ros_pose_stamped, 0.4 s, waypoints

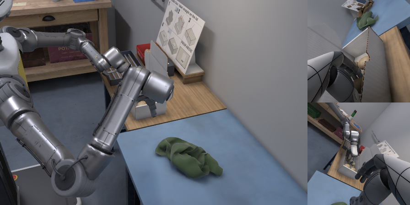R 545 -382 265, 15 14 -98, 23 96 17, 43, tips 14 21 134, 25 81 136, 6 81 135, -11 81 131. L 629 5 31, 24 -1 -97, -49 86 -13, 37, tips 14 -21 134, 25 -72 135, 7 -77 135, -11 -74 132. Base. Camera 211 -1155 924, 32 73 -60, 93 -37 4
right_pose: {position: {x: 0.5448, y: -0.3824, z: 0.2651}, orientation: {x: 0.122, y: 0.987, z: 0.079, w: 0.067}}
right_gripper: {position: 0.0433}
right_thumb: {thumb_x: 0.0138, thumb_y: 0.0212, thumb_z: 0.1340}
right_index: {index_x: 0.0246, index_y: 0.0807, index_z: 0.1357}
right_middle: {middle_x: 0.0063, middle_y: 0.0807, middle_z: 0.1354}
right_ring: {ring_x: -0.0112, ring_y: 0.0815, ring_z: 0.1314}
left_pose: {position: {x: 0.6291, y: 0.0055, z: 0.0313}, orientation: {x: -0.262, y: 0.957, z: -0.035, w: 0.117}}
left_gripper: {position: 0.0374}
left_thumb: {thumb_x: 0.0138, thumb_y: -0.0214, thumb_z: 0.1343}
left_index: {index_x: 0.0252, index_y: -0.0725, index_z: 0.1353}
left_middle: {middle_x: 0.0069, middle_y: -0.0775, middle_z: 0.1353}
left_ring: {ring_x: -0.0115, ring_y: -0.0743, ring_z: 0.1318}
base: {forward: 0.0000, left: 0.0000, turn_left: 0.000}

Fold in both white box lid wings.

right_pose: {position: {x: 0.6005, y: -0.3177, z: 0.2557}, orientation: {x: -0.073, y: 0.984, z: 0.093, w: 0.136}}
right_gripper: {position: 0.0436}
right_thumb: {thumb_x: 0.0136, thumb_y: 0.0210, thumb_z: 0.1341}
right_index: {index_x: 0.0246, index_y: 0.0808, index_z: 0.1357}
right_middle: {middle_x: 0.0063, middle_y: 0.0809, middle_z: 0.1358}
right_ring: {ring_x: -0.0112, ring_y: 0.0818, ring_z: 0.1313}
left_pose: {position: {x: 0.6129, y: 0.0126, z: 0.1159}, orientation: {x: -0.234, y: 0.964, z: -0.037, w: 0.124}}
left_gripper: {position: 0.0501}
left_thumb: {thumb_x: 0.0132, thumb_y: -0.0173, thumb_z: 0.1343}
left_index: {index_x: 0.0252, index_y: -0.0825, index_z: 0.1354}
left_middle: {middle_x: 0.0069, middle_y: -0.0841, middle_z: 0.1353}
left_ring: {ring_x: -0.0115, ring_y: -0.0843, ring_z: 0.1318}
